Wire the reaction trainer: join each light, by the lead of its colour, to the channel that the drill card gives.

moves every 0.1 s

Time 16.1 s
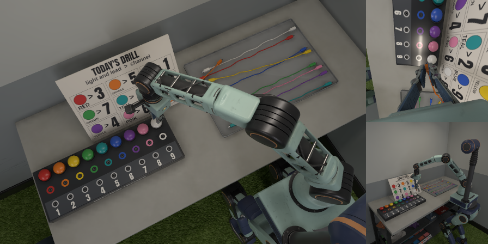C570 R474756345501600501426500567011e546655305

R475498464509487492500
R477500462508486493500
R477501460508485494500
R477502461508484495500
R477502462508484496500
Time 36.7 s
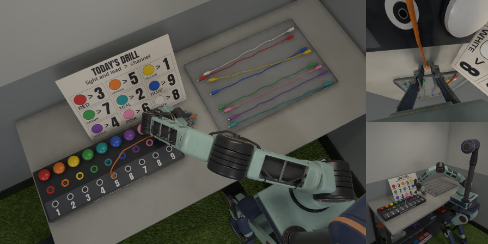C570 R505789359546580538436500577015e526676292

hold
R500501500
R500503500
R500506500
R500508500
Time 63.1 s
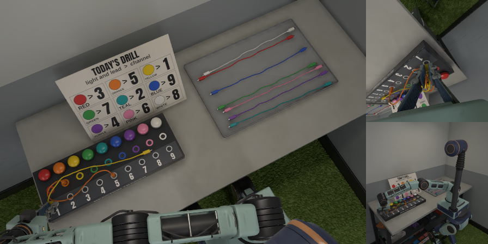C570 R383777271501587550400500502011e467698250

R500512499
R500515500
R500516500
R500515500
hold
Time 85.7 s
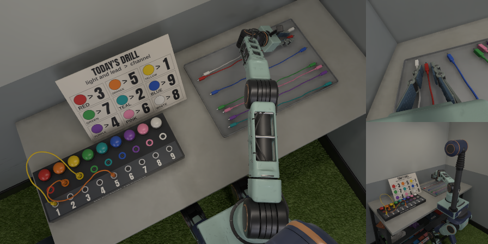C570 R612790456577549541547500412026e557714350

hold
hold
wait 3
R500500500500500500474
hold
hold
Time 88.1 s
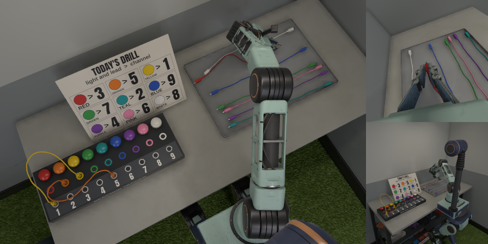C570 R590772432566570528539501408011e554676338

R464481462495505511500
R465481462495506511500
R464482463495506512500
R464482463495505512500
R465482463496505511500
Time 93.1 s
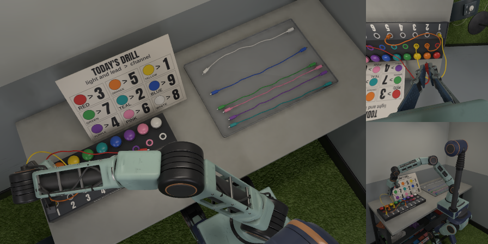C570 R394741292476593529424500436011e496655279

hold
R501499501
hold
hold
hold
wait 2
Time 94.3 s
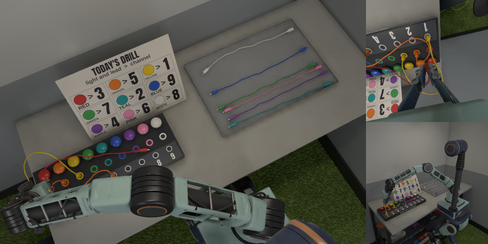C570 R383760286478588541412500452011e481670270

R486532492503506502500
R493522496502504502500
R497513498
hold
hold
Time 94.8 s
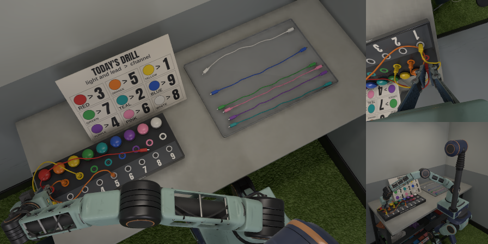C570 R379771284479586545409500458011e475679265

R500500500
hold
hold
R499495501
R498491502499500499500
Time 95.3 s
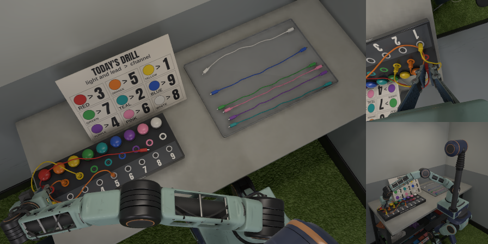C570 R378769284479587545409500458011e475678265

R493491506497500499500
R489496511496500498500
R490505510496500498500
R493513507497500499500
R497517503
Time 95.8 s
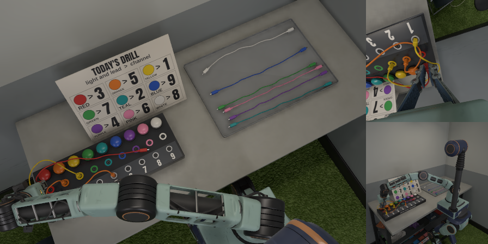C570 R374771288482590539409500458011e472685269

R502517500
R508511498
R512504498
R514500497
R514500496499500499500
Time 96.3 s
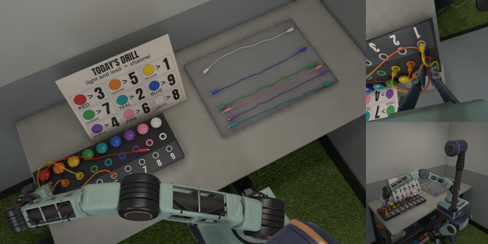C570 R379775287481590540409500458011e474681269

R507500495
R499500495
R495501495
R494500496
R495502497
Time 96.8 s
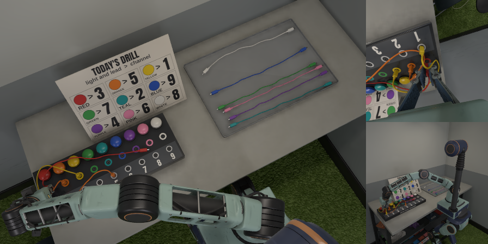C570 R378775285482590539409500458011e473682269

R498505499
R500508500
R500511500
R500515500e499505504
R500518500
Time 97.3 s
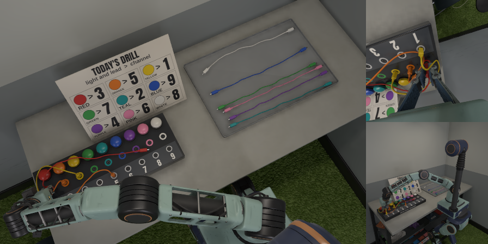C570 R378777284481590540409500458011e473683268

hold
R500517500
hold
hold
R500510500499500499500
R500504501
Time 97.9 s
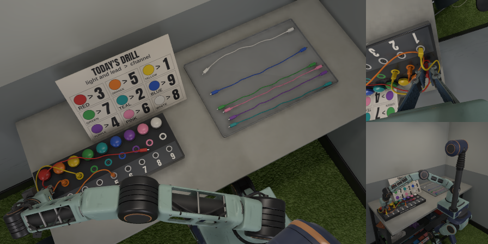C570 R378777284481589541409500458011e473683268

R499502503495500498500
R498502504490500496500
R498504504492500497500
R499507502
R499510501
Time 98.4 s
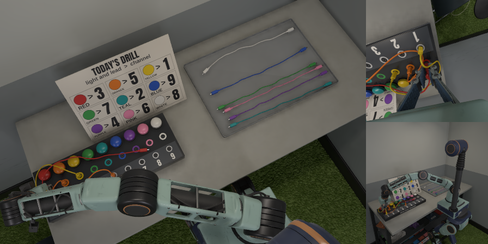C570 R378776285485593532409500458011e472686273

R499512501
R499513501
hold
hold
R500508501
R500503500501500500500
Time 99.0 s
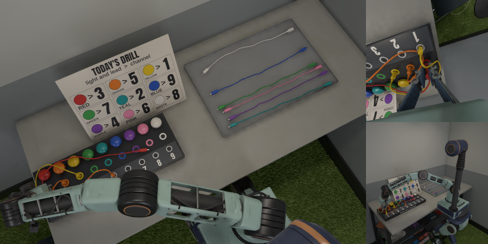C570 R378777285484593533409499458011e472686272

R501503499505500502500
R501504498508500504500
R501505497510500504500
R501505497509500503500
R501507498505500502500
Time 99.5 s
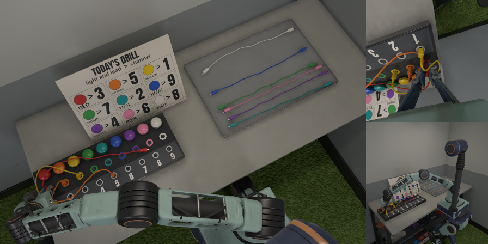C570 R378777284478586546409500458011e473682264

R500508499
R500511500
R500514500
hold
R500510500500499499500
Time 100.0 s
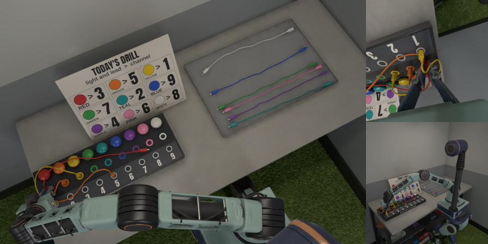C570 R379778284477585548409499458011e473682263

hold
hold
R500504500
R500500500
hold
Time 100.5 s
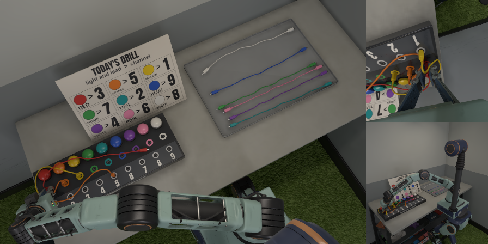C570 R379778284478585548410500457011e473682263

R500500500
hold
hold
R500500500500500500515
hold
hold
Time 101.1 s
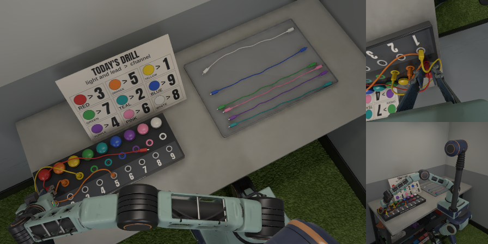C570 R378778284478585547410500457026e473682264

R500500500
R500498499
R501495498
R502488495
R504480492
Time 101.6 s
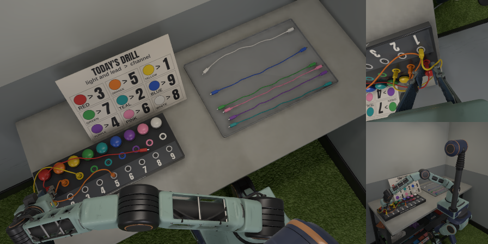C570 R379774282478585547410500457026e474680263

R505471490500500500503
R505464489
R505457490e512481500
R504452493e512482502
R503449497498499499500
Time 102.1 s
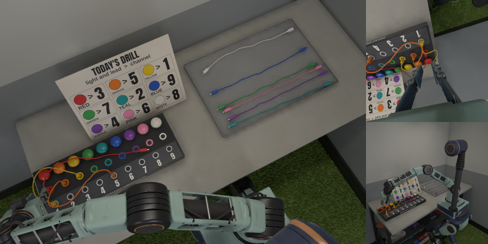C570 R382751277477585547410500457029e480670262

R502448498496496498500
R502448501494494497500
R501448503492491495500
R502451505491489494500
R506457507490489493500
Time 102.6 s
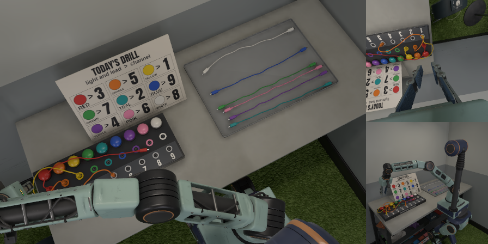C570 R383723278479593531418500443029e485664268

R513467511490489493500
R523482516490488492500
R532496521490488491500
R540506524490488490500
R543512524490487490500
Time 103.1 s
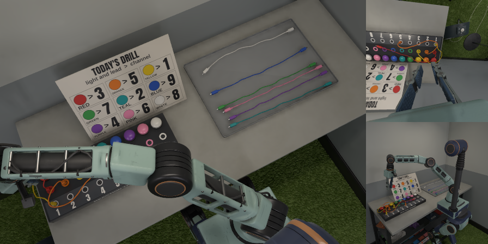C570 R399718289490599509433500426029e492659281

R544513525491487489500
R544513525491488488500e516499527
R544514525492488488500e514502526
R545514526492488487500
R545513526493488487500
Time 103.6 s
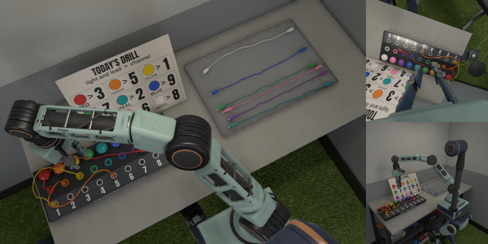C570 R423725303512599493452500412029e502657295

R545514526494488487500
R546514526494487486500
R541515525495487486500
R536520523496488486500
R528528521497488486500
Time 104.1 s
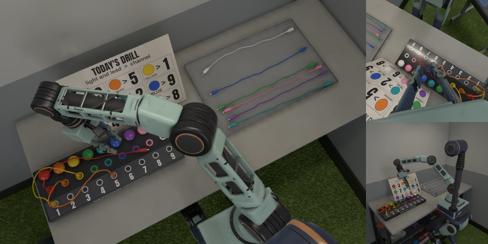C570 R445734317537592490474500403029e505660303

R516537518497487486500
R506544514498487487500
R500549512499488488500
R500547509500489491500
R500543507500492493500e483529505
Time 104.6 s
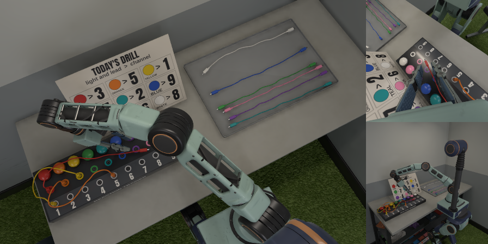C570 R448758324558581497496500400029e492677307

R502532504501495496500e490520505
R502522502
R501511500
R501504500500500500500
hold
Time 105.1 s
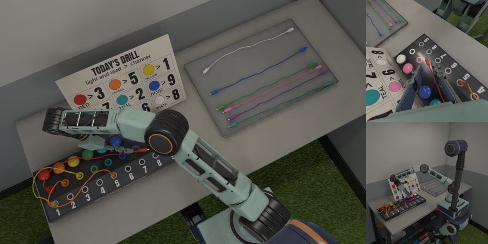C570 R448766324560580500499500400029e489683309

hold
R503504500500499501500
R508511499500497500500
R513517499500496500500
R515520499500495500500
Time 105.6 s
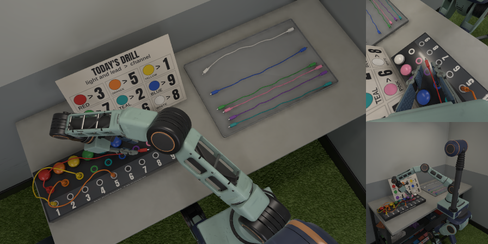C570 R452772324560580502504500400029e490682310

R514519500500496500500
R510517499500497500500
R506513500
R503510500
R501508500
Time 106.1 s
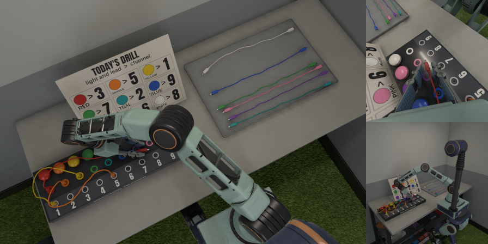C570 R457780324560580505508500400029e492681311

R500505500
R500502500
hold
R500502500500500501490
R500502500500500501490
R500502500500500500490
